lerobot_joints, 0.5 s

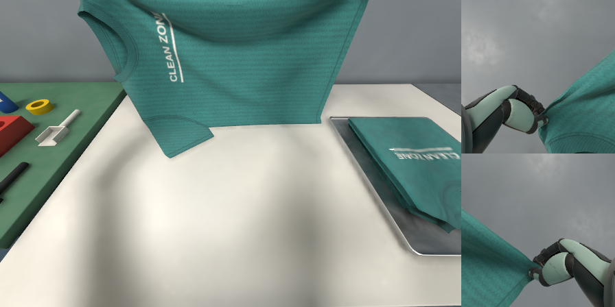R joints 101 56 -17 69 65 -84 41, 770 -311 356, 59 0 -81, 81 0 59, 0, tips 15 35 103, 19 46 106, 5 44 104. L joints 101 56 -17 71 65 -85 42, 766 310 356, 59 0 -81, -81 0 -59, 1, tips 15 -34 103, 19 -47 106, 5 -47 105. Torso joints 92. Base. Head 0 30. Camera 267 0 377, 63 0 -77, 0 -100 0
{"right_j1.pos": 101.1, "right_j2.pos": 55.6, "right_j3.pos": -17.1, "right_j4.pos": 69.1, "right_j5.pos": 64.7, "right_j6.pos": -83.7, "right_j7.pos": 41.1, "right_grip.pos": 0, "right_thumb_x.pos": 14.9, "right_thumb_y.pos": 35.4, "right_thumb_z.pos": 103.2, "right_index_x.pos": 18.9, "right_index_y.pos": 46.4, "right_index_z.pos": 105.5, "right_middle_x.pos": 5.4, "right_middle_y.pos": 43.9, "right_middle_z.pos": 104.3, "left_j1.pos": 100.7, "left_j2.pos": 55.9, "left_j3.pos": -16.9, "left_j4.pos": 70.5, "left_j5.pos": 65.1, "left_j6.pos": -85.0, "left_j7.pos": 42.4, "left_grip.pos": 1, "left_thumb_x.pos": 15.1, "left_thumb_y.pos": -33.7, "left_thumb_z.pos": 103.5, "left_index_x.pos": 18.5, "left_index_y.pos": -47.1, "left_index_z.pos": 105.6, "left_middle_x.pos": 5.4, "left_middle_y.pos": -46.5, "left_middle_z.pos": 105.4, "t1.pos": 92.4, "forward.pos": 0.0, "left.pos": 0.0, "turn_left.pos": 0.0, "pan.pos": -0.1, "tilt.pos": 30.0}

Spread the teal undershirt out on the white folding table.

{"right_j1.pos": 108.7, "right_j2.pos": 53.9, "right_j3.pos": -17.2, "right_j4.pos": 62.3, "right_j5.pos": 58.8, "right_j6.pos": -75.9, "right_j7.pos": 35.5, "right_grip.pos": 0, "right_thumb_x.pos": 16.5, "right_thumb_y.pos": 62.6, "right_thumb_z.pos": 88.0, "right_index_x.pos": 15.8, "right_index_y.pos": 25.8, "right_index_z.pos": 95.2, "right_middle_x.pos": 4.4, "right_middle_y.pos": 34.8, "right_middle_z.pos": 99.1, "left_j1.pos": 108.2, "left_j2.pos": 54.2, "left_j3.pos": -17.0, "left_j4.pos": 63.7, "left_j5.pos": 59.0, "left_j6.pos": -77.0, "left_j7.pos": 36.7, "left_grip.pos": 0, "left_thumb_x.pos": 16.8, "left_thumb_y.pos": -61.7, "left_thumb_z.pos": 88.3, "left_index_x.pos": 15.7, "left_index_y.pos": -26.2, "left_index_z.pos": 95.1, "left_middle_x.pos": 4.4, "left_middle_y.pos": -35.6, "left_middle_z.pos": 99.7, "t1.pos": 92.5, "forward.pos": 0.0, "left.pos": 0.0, "turn_left.pos": 0.0, "pan.pos": -0.2, "tilt.pos": 30.1}
